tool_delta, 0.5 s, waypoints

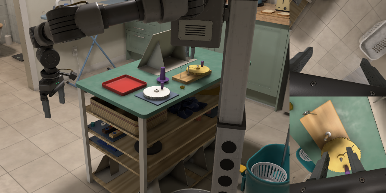R 274 706 2020, 0 100 0, -49 0 87, 40. L -354 612 1165, 0 100 0, -23 0 -97, 110. Base. Camera 846, 0 44 90, 100 1 0

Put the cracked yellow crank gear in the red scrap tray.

R433497533 L500500500 B500500500
